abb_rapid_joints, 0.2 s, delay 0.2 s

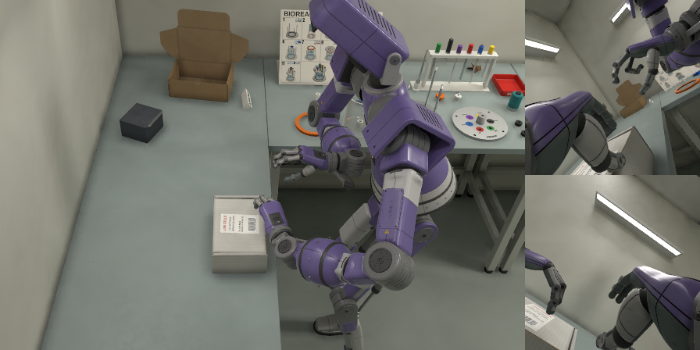R joints 33 29 -96 131 94 100 -101, 299 -32 978, 85 -5 -53, 53 -3 85, 60, tips 15 10 125, 23 84 125, 6 84 125, -10 40 66. L joints 51 64 -72 108 -11 32 56, 359 78 910, 16 -68 -72, -16 70 -70, 42, tips 13 -18 124, 21 -75 125, 4 -75 126, -12 -76 122. Torso joints 480. Base. Camera 579 1244 2137, -13 -73 -67, -99 13 4
T_ROB_R: MoveAbsJ [33.2,29.5,-96.3,130.9,93.7,99.8,-100.9], vmax, fine, tool0;
T_ROB_R: g_MoveTo 59.5;
T_ROB_R: Set_thumb [14.6,9.6,124.8];
T_ROB_R: Set_index [23.5,84.0,125.1];
T_ROB_R: Set_middle [6.1,84.3,125.4];
T_ROB_R: Set_ring [-9.8,40.0,65.9];
T_ROB_L: MoveAbsJ [51.0,63.7,-71.8,107.8,-11.0,32.0,56.2], vmax, fine, tool0;
T_ROB_L: g_MoveTo 41.9;
T_ROB_L: Set_thumb [13.4,-18.2,124.0];
T_ROB_L: Set_index [20.6,-75.1,125.5];
T_ROB_L: Set_middle [3.7,-75.1,125.6];
T_ROB_L: Set_ring [-12.3,-76.1,121.7];
Set_torso [479.9];
Set_base [0.0,0.0,0.0];

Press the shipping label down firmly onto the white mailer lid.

T_ROB_R: MoveAbsJ [33.2,29.5,-96.4,130.9,93.6,99.8,-101.0], vmax, fine, tool0;
T_ROB_R: g_MoveTo 59.6;
T_ROB_R: Set_thumb [14.7,9.7,124.8];
T_ROB_R: Set_index [23.4,84.2,125.1];
T_ROB_R: Set_middle [6.1,84.5,125.4];
T_ROB_R: Set_ring [-9.9,40.7,65.3];
T_ROB_L: MoveAbsJ [58.6,60.4,-73.3,102.6,-13.4,34.0,63.4], vmax, fine, tool0;
T_ROB_L: g_MoveTo 42.0;
T_ROB_L: Set_thumb [14.6,-18.2,124.9];
T_ROB_L: Set_index [20.6,-75.2,125.5];
T_ROB_L: Set_middle [3.7,-75.2,125.6];
T_ROB_L: Set_ring [-12.3,-75.8,121.6];
